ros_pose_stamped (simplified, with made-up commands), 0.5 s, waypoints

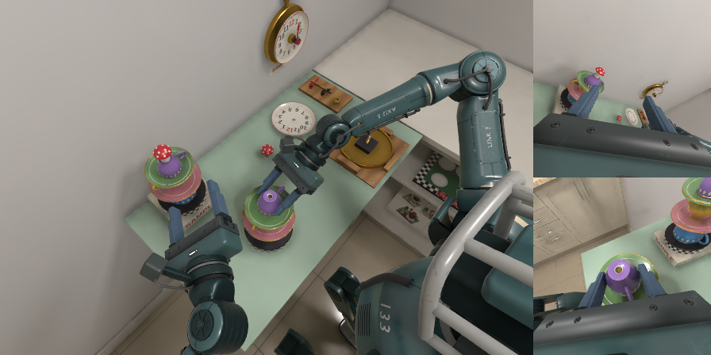R 428 -7 981, 13 77 -63, 98 -19 -2, 56. L 472 146 1141, 86 -49 -16, -35 -79 50, 78. Base. Camera 229 232 1608, 34 -38 -86, -73 -68 1
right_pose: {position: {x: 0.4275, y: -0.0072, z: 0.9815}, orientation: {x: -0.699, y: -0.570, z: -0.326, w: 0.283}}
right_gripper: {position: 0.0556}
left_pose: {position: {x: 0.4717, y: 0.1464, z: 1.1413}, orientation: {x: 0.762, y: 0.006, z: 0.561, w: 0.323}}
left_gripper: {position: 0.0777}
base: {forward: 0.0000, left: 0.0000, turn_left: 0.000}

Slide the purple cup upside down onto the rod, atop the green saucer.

right_pose: {position: {x: 0.4275, y: -0.0070, z: 0.9692}, orientation: {x: -0.699, y: -0.570, z: -0.326, w: 0.283}}
right_gripper: {position: 0.0459}
left_pose: {position: {x: 0.4715, y: 0.1463, z: 1.1415}, orientation: {x: 0.762, y: 0.006, z: 0.561, w: 0.323}}
base: {forward: 0.0001, left: -0.0001, turn_left: 0.000}
